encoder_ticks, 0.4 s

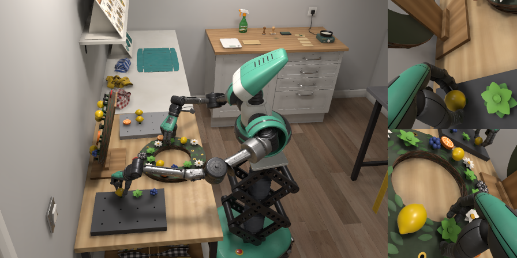R joints 38 49 -27 120 69 -78 -11, 461 -147 52, 1 0 -100, 57 82 0, 43, tips 15 17 124, 24 74 125, 6 75 125, -10 43 56, -22 41 51. L joints 82 31 -58 45 87 -64 -65, 720 248 63, 25 13 -96, -44 90 0, 35, tips 15 -22 124, 23 -72 126, 7 -71 126, -10 -40 66, -21 -39 60. Torso joints 230. Base. Camera 583 1560 1271, -12 -82 -56, -99 13 2
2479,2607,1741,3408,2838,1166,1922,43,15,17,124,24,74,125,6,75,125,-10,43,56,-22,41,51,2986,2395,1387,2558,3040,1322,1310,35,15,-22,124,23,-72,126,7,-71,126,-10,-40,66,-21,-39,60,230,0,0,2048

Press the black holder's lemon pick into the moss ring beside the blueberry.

2509,2604,1748,3411,2856,1136,1936,50,15,13,124,23,79,125,6,79,125,-10,43,56,-21,41,52,2988,2394,1387,2556,3040,1321,1310,18,16,-31,122,23,-68,124,6,-68,124,-10,-40,63,-21,-39,57,230,0,0,2048
